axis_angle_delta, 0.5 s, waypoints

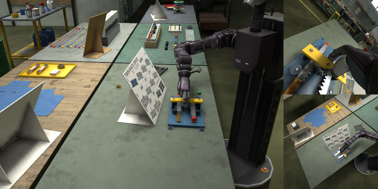R 580 18 79, -1 0 -100, 66 75 -1, 26, tips 13 19 104, 21 57 105, 5 57 105, -9 35 47, -18 35 43. Base. Camera 1431 892 739, -49 -74 -46, -83 56 -2

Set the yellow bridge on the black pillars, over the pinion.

position: 0.0 0.0 -1.0; gripper: 4.0; thumb: 0.0 -0.8 0.0; index: 0.0 0.9 0.0; middle: 0.0 0.9 0.0; ring: 0.0 0.0 0.2; little: 0.0 0.0 0.1
base: 0.0 0.0 0.0
